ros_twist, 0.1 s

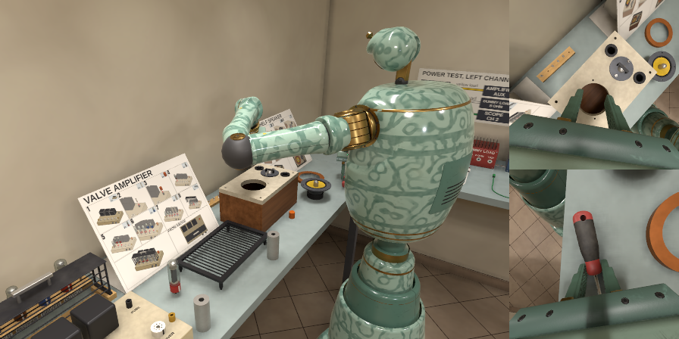R 407 -266 20, -19 29 -94, 83 56 1, 26. L 447 282 250, 28 -25 -93, -65 -76 1, 40. Base. Camera -531 1053 735, 71 -58 -40, -63 -78 0

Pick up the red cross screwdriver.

right_twist: {linear: {x: 0.046, y: 0.089, z: 0.153}, angular: {x: 0.41, y: -0.41, z: -0.32}}
right_gripper: {position: 0.000}
left_twist: {linear: {x: 0.009, y: -0.213, z: 0.025}, angular: {x: -0.50, y: -0.17, z: -0.06}}
left_gripper: {position: 0.044}
cmd_vel: {linear: {x: 0.000, y: 0.000}, angular: {z: 0.00}}
